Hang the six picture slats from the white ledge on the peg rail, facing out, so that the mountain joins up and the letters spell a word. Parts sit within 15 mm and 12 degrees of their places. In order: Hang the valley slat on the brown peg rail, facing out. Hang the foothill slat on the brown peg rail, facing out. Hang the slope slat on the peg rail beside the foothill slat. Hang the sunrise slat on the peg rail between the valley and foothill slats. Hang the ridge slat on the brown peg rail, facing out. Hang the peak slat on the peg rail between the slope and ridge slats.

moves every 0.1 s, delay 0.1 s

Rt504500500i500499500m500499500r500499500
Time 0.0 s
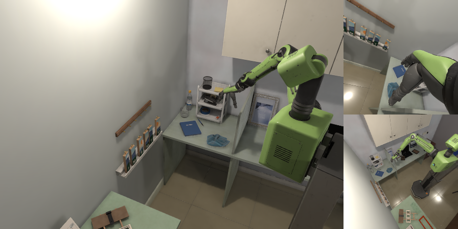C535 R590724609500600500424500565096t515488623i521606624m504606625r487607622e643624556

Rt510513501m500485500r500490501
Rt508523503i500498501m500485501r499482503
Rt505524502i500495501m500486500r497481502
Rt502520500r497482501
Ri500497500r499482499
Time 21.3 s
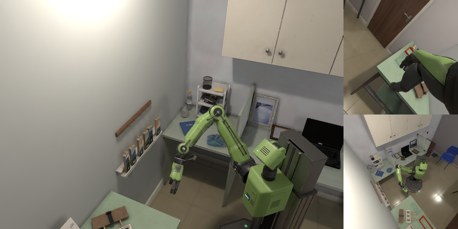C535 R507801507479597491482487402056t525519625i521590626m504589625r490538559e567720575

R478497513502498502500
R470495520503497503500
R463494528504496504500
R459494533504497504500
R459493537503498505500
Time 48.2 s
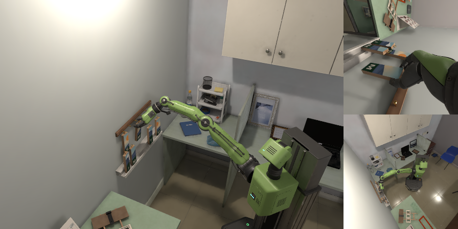C535 R450755599426558535465512407044t531527625i520582625m504589625r490538559e554739575

hold
hold
hold
R499500500500500501500
R498500501501499503500
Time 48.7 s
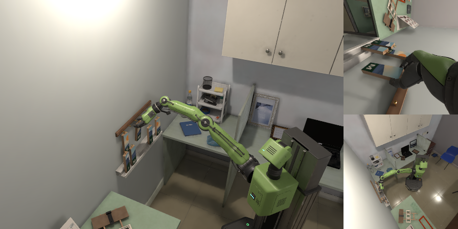C535 R450755599426557535465512407044t531527625i520582625m504589625r490538559e554739575

R495500502502499507500
R494501502503498509500
R493501503505498510500
R493501503506499510500
R494501502505499509500
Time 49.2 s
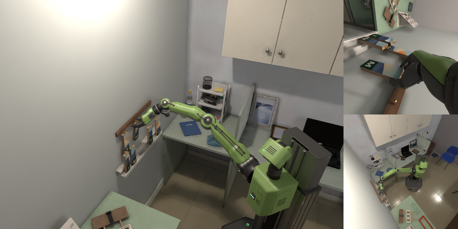C535 R446755600418545536466513407044t531527625i520582625m504589625r490538559e558739579

R497501501504499506500
R499501500501500501500
R500501499497502497500
R500501499496502496500
R500500500497502497500
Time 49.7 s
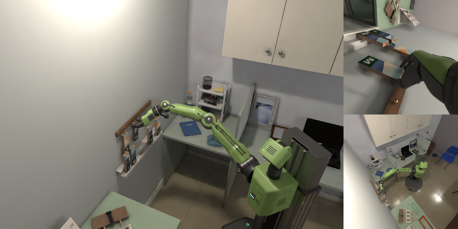C535 R445755601417541538464513408044t531527625i520582625m504589625r490538559e559739581

hold
R500500499
hold
hold
Rt496492500i500507500
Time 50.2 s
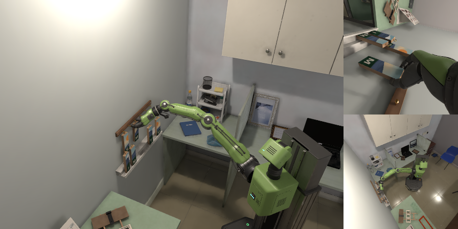C535 R445756601418543538463512408044t531527625i520582625m504589625r490538559e558739580

Rt493485499i500513499
Rt491481498i500516499
Rt496492500i500507500
Rt500503501i500497501
Rt502509501i500493501
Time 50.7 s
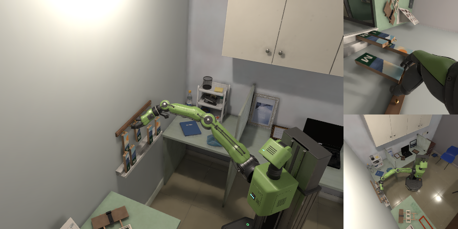C535 R445756601418543538463512408067t523512624i521596625m504589625r490538559e558739580

Rt501508500
hold
Ri500499500
hold
hold
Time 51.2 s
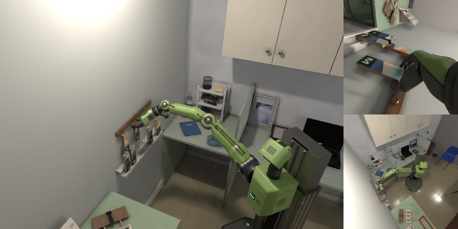C535 R445756601418543538463512408054t525521624i520590626m504589625r490538559e558739580

hold
hold
hold
R501497500498501501500
R501494499496502501500
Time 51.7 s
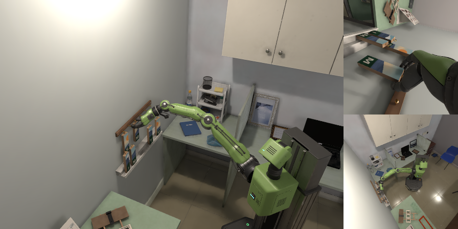C535 R445755601418543538463511408054t525521624i520590626m504589625r490538559e559739581

R503490499495502502500
R505487498495500502500
R512487496494496500500
R518491493493492497500
R519499488493490494500
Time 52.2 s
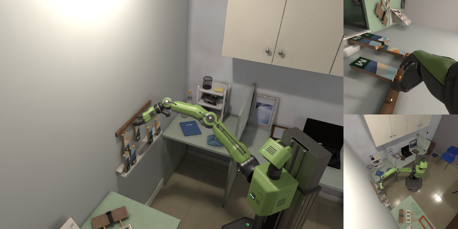C535 R448750599417546532465502406054t525521624i520590626m504589625r490538559e561738582

R516507482493490492500
R507519473495492491500
R498529466498495489500
R492537463501498489500
R489538464502500490500e488498487
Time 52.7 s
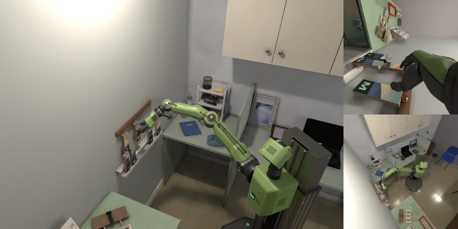C535 R453760586422561517477499403054t525521624i520590626m504589625r490538559e562737583

R489536468502501491500
R492529473502502493500
R495523481
R497513489501501498500
R499505495
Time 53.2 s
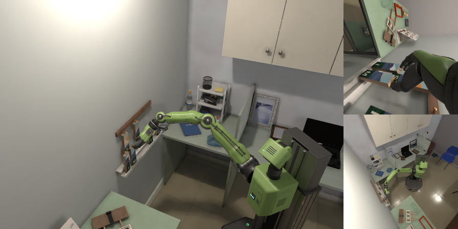C535 R448776572431569521475505403054t525521624i520590626m504589625r490538559e557737577

R500501498
hold
hold
hold
R499501500500501501500
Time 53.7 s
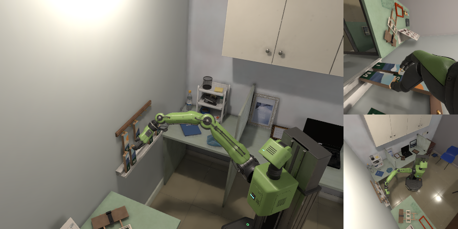C535 R448777571431569521475505403054t525521624i520590626m504589625r490538559e556737576

R497504501499502502500
R495508503499504504500
R492511504499506506500
R489515505501508508500
R488517505503509509500
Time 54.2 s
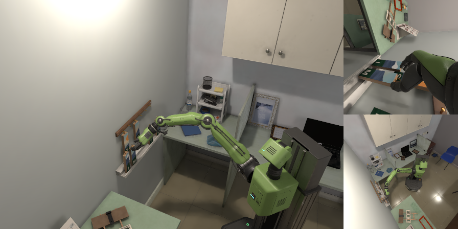C535 R445781573428563527466502406054t525521624i520590626m504589625r490538559e557738578

R490515504505507509500
R492512502505506508500
R495507501504504505500
R497504501503502503500
hold
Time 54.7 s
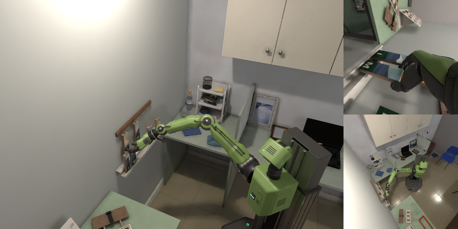C535 R441786575424552539457505410054t525521624i520590626m504589625r490538559e557740579

R500501500
hold
Rm500501500
Rt500503501i501494500
Rt499510501
hold
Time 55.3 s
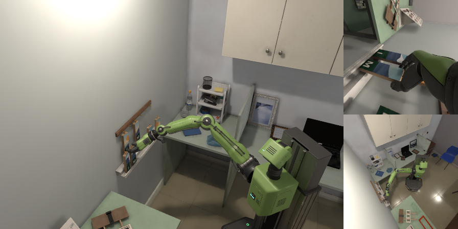C535 R441787575424552539457505410052t525522625i521587626m504590625r490538559e557740579

hold
Rt500506499i499499499m501500499
Rt501507497i499497499
Rt501505497i499496499
Ri499493499
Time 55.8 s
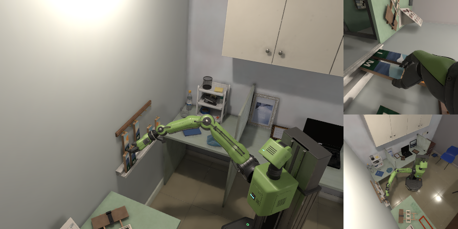C535 R441787575424552539457505410043t524530625i521587625m504589625r490538559e557740579

Rt500506497i500491500m501500501
Rt501508497i500490501m500501502
hold
hold
hold
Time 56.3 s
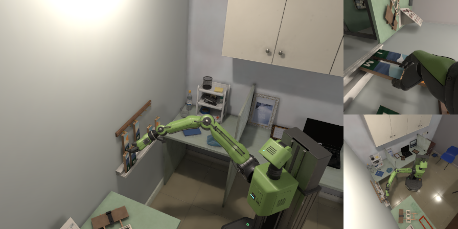C535 R441786575424552539457505410043t526529623i521585626m504590626r490538559e557740579

hold
hold
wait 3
R500496500500499499500
R501491500500497498500
R501484499500495497500t502508498i501499500m500499499
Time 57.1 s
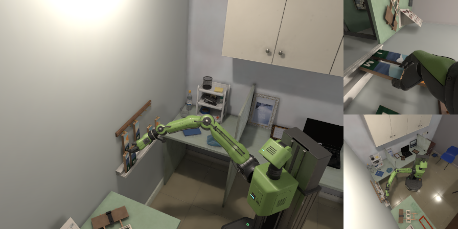C535 R441786575424553538458505409043t526529623i521585626m504590626r490538559e557740579

R504480498499494496500i501498499
R509481496497493494500t503508498
R516483495495491493500i501495499
R523481495494487492500t500505498i500491499
R529477498495485492500i499487499
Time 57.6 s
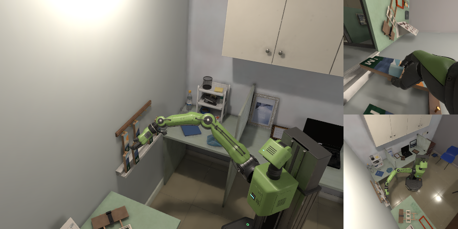C535 R446777573425562525472504404042t529532623i522588625m504589625r490538559e558738578

R530474510498485493500
R529472523500486496500
R527473535501490499500
R525474541501493501500
R525476543500496503500
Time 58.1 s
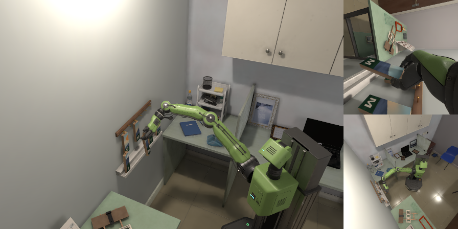C535 R460763583427568505495503400043t529529623i521584624m504589625r490538559e561738582

R525478542499498504500
R523481538499500504500
R519485532500501504500
R513489522500501503500
R509493514500501502500
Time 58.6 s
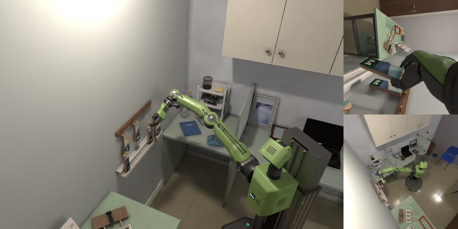C535 R472753602422562503497501400043t529529623i521584624m504589625r490538559e563741586

R504497507
hold
hold
hold
R499499500501501500500
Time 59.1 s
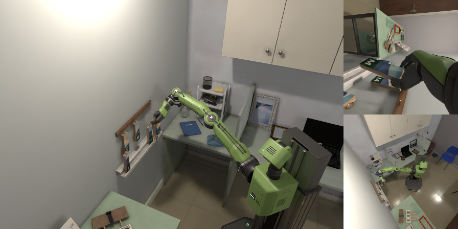C535 R473752604421561503497501400043t529529623i521584624m504589625r490538559e564742587

R496500502503502499500
R491500504505506498500
R487501506506509498500
R481502509505513499500
R476504512504516501500
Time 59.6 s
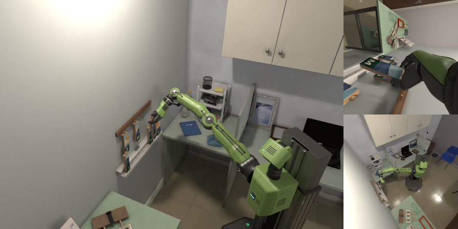C535 R469753607424563515487509401043t529529623i521584624m504589625r490538559e560742584

R475505512504514504500
R478504510504510505500
R484502507504507505500
R490500504503504503500
hold
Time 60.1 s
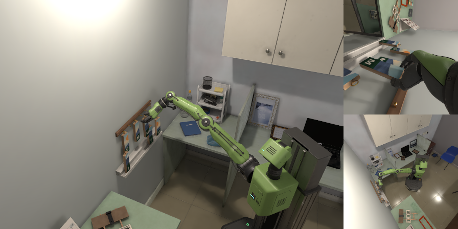C535 R458755613425556535467513407043t529529623i521584624m504589625r490538559e556743581

R499500500
hold
hold
R499500501500499502500
R498500501501499504500
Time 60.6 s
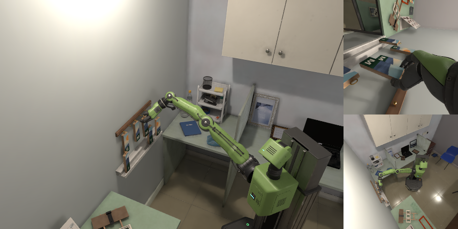C535 R458755613425555535466514407043t529529623i521584624m504589625r490538559e556743580

R495501503501498507500
R493501504502497511500
R491502505504498513500
R490501505505499513500
R493501503504499511500
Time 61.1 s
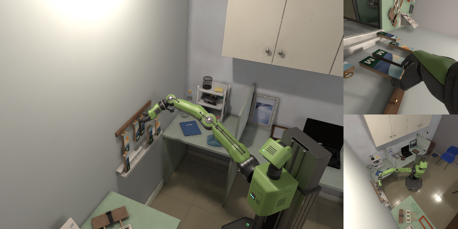C535 R454755615415540535467513406043t529529623i521584624m504589625r490538559e561744586

R496501501502499508500
R499501501499501504500
R500501500497502499500
R500500499497502497500
R500499498497502497500
